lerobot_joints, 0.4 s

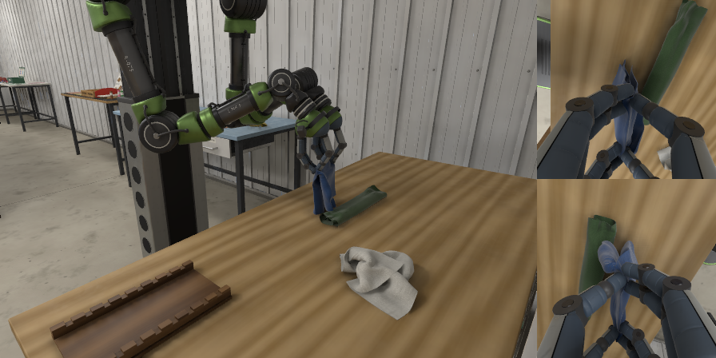R joints -46 9 107 -18 -72 -157, 462 117 996, 11 5 -99, -92 -37 -12, 0, tips 0 -9 145, 12 3 146, -12 3 146. L joints -7 -14 131 -14 -73 -163, 444 209 997, 11 2 -99, 97 20 12, 0, tips 0 12 144, 12 -1 146, -12 -6 146. Torso joints 718. Base. Camera 974 -609 1279, -65 68 -34, 73 69 -1
{"right_j1.pos": -46.0, "right_j2.pos": 8.7, "right_j3.pos": 107.2, "right_j4.pos": -18.3, "right_j5.pos": -72.5, "right_j6.pos": -157.0, "right_grip.pos": 0, "right_thumb_x.pos": 0.0, "right_thumb_y.pos": -8.9, "right_thumb_z.pos": 144.6, "right_index_x.pos": 11.5, "right_index_y.pos": 3.0, "right_index_z.pos": 146.0, "right_middle_x.pos": -11.5, "right_middle_y.pos": 3.3, "right_middle_z.pos": 146.1, "left_j1.pos": -6.7, "left_j2.pos": -13.6, "left_j3.pos": 131.1, "left_j4.pos": -13.7, "left_j5.pos": -72.7, "left_j6.pos": -163.2, "left_grip.pos": 0, "left_thumb_x.pos": 0.0, "left_thumb_y.pos": 11.9, "left_thumb_z.pos": 144.3, "left_index_x.pos": 11.5, "left_index_y.pos": -0.6, "left_index_z.pos": 146.2, "left_middle_x.pos": -11.5, "left_middle_y.pos": -5.7, "left_middle_z.pos": 145.8, "t1.pos": 717.9, "forward.pos": 0.0, "left.pos": 0.0, "turn_left.pos": 0.0}

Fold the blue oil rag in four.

{"right_j1.pos": -48.4, "right_j2.pos": 2.4, "right_j3.pos": 109.8, "right_j4.pos": -21.7, "right_j5.pos": -65.6, "right_j6.pos": -153.6, "right_grip.pos": 0, "right_thumb_x.pos": 0.0, "right_thumb_y.pos": 6.0, "right_thumb_z.pos": 137.4, "right_index_x.pos": 11.5, "right_index_y.pos": -8.1, "right_index_z.pos": 140.7, "right_middle_x.pos": -11.5, "right_middle_y.pos": -8.7, "right_middle_z.pos": 140.1, "left_j1.pos": -9.0, "left_j2.pos": -21.3, "left_j3.pos": 131.9, "left_j4.pos": -16.9, "left_j5.pos": -62.1, "left_j6.pos": -159.4, "left_grip.pos": 0, "left_thumb_x.pos": 0.0, "left_thumb_y.pos": -2.3, "left_thumb_z.pos": 137.3, "left_index_x.pos": 11.5, "left_index_y.pos": 11.4, "left_index_z.pos": 139.9, "left_middle_x.pos": -11.5, "left_middle_y.pos": 4.9, "left_middle_z.pos": 141.4, "t1.pos": 718.0, "forward.pos": 0.0, "left.pos": 0.1, "turn_left.pos": 0.0}
